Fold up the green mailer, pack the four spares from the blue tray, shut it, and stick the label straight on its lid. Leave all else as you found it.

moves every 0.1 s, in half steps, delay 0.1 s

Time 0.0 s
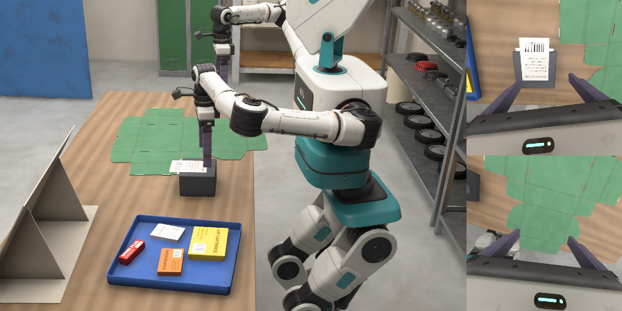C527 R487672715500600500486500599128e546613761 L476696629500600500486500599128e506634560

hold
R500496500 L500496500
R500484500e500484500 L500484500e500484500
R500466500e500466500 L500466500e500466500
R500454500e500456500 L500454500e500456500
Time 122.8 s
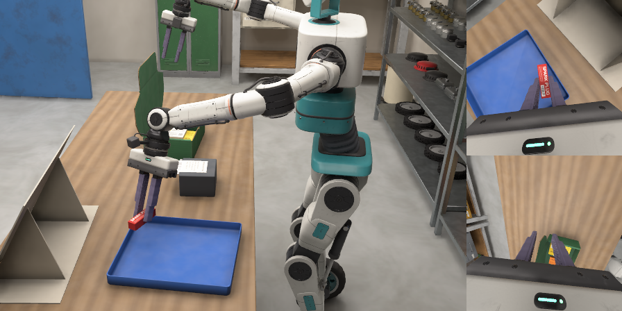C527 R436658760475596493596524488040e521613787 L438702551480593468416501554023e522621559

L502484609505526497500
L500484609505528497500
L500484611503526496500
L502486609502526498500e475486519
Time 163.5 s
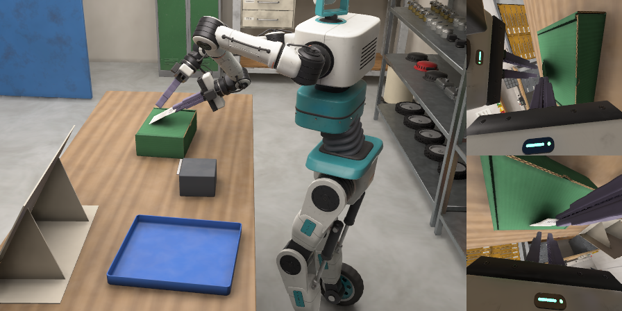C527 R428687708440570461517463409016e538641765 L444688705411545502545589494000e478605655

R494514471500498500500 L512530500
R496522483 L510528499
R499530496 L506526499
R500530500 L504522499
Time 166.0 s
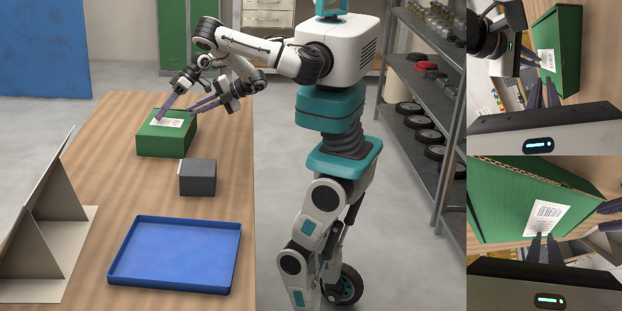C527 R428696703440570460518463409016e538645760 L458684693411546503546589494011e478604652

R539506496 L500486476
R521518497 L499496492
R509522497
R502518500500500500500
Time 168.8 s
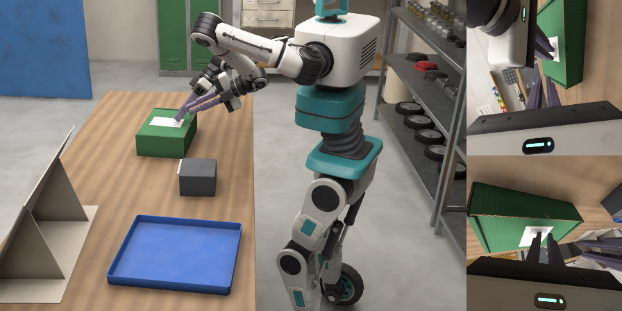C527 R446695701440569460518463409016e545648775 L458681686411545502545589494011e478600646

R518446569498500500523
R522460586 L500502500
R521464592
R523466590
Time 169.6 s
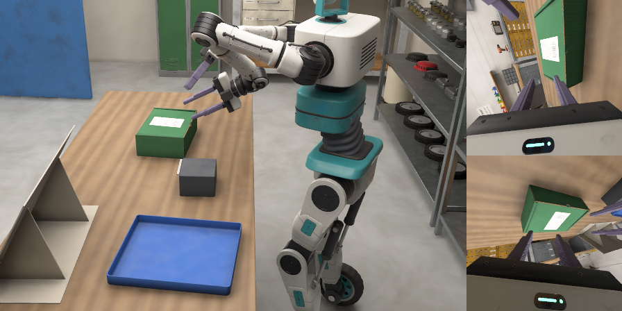C527 R454676734440569460518463409060e560640797 L458681686411545502545589494050e477600646

R505494523
hold
R500500500
hold
hold
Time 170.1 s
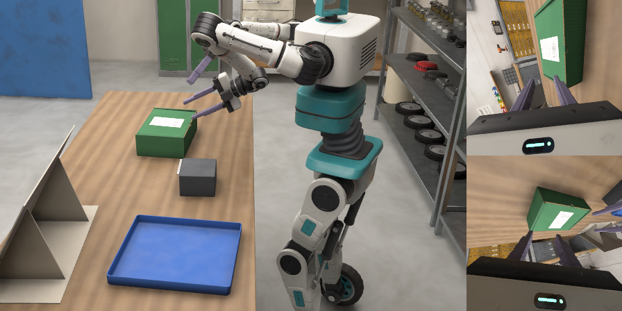C527 R456674740440569460518463409060e563639799 L458681686411545502545589494050e477600646

hold
hold
L502498500
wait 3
L489484490501494504500
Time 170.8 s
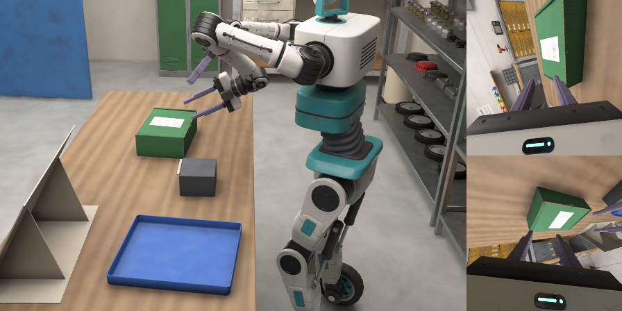C527 R456674740440570460517463409060e563639799 L458680687411545502545589494050e478600646

L479464481501490510500
L472448474500486516500
L468442471501486520500
L469448475501488518500
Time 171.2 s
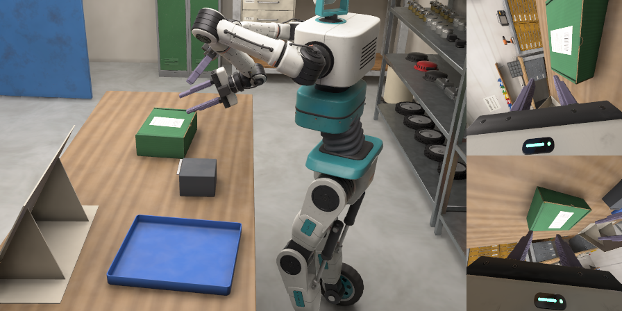C527 R456674740440569460518463409060e563639799 L454672682407537495537593498050e478597645

L477460480500490514500
L488478488
L497492495500498502500
hold
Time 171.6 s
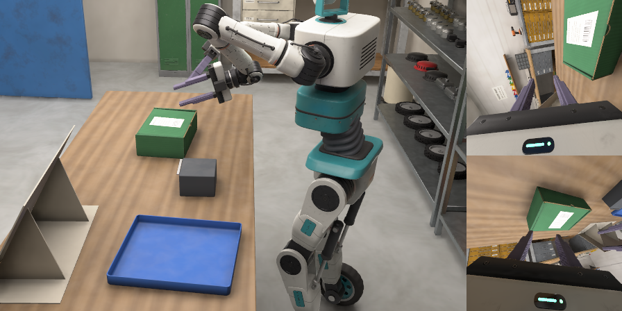C527 R456674740440569460518463409060e563639799 L449665679405529490530596500050e479594642

hold
hold
hold
hold
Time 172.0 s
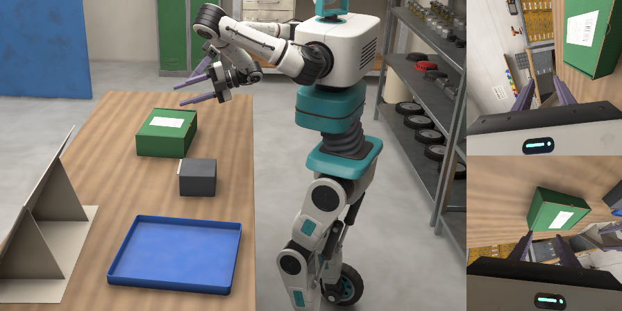C527 R456674740440570460517463409060e563639799 L449665678405529490529596500050e479594642

hold
hold
hold
hold
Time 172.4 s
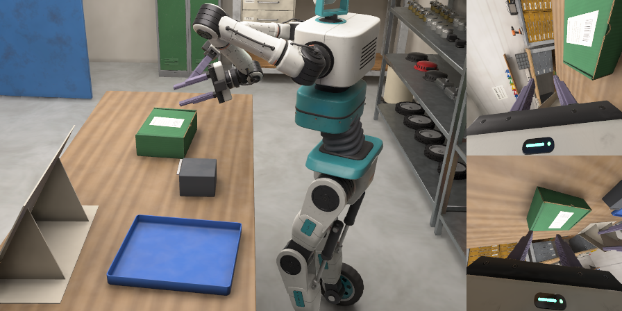C527 R456674740440570460517463409060e563639799 L449665679405529490529596500050e479594642

done
